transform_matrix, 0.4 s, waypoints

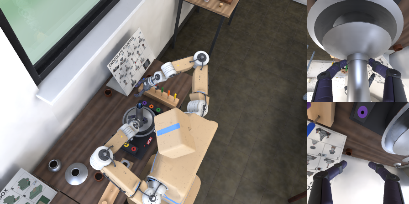R 450 -300 198, 58 27 -77, -42 91 0, 54, tips 0 -36 146, 0 35 146. L 337 -149 171, 19 -68 -70, 97 26 0, 50, tips 0 33 146, 0 -33 146. Base. Camera -33 489 1647, 20 -46 -87, -87 -48 5
right matrix: -0.697 -0.418 0.582 0.450 -0.321 0.908 0.268 -0.300 -0.641 0.000 -0.767 0.198; gripper: 0.054; thumb: 0.000 -0.036 0.146; index: 0.000 0.035 0.146
left matrix: -0.180 0.966 0.185 0.337 0.681 0.258 -0.685 -0.149 -0.710 0.003 -0.705 0.171; gripper: 0.050; thumb: 0.000 0.033 0.146; index: 0.000 -0.033 0.146
base: 0.000 0.000 0.000

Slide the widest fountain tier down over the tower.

right matrix: -0.697 -0.418 0.582 0.450 -0.321 0.908 0.268 -0.300 -0.641 0.000 -0.768 0.198
left matrix: -0.179 0.966 0.186 0.337 0.681 0.258 -0.685 -0.149 -0.710 0.004 -0.705 0.160; gripper: 0.035; thumb: 0.000 0.027 0.144; index: 0.000 -0.023 0.145
base: 0.001 0.000 0.000
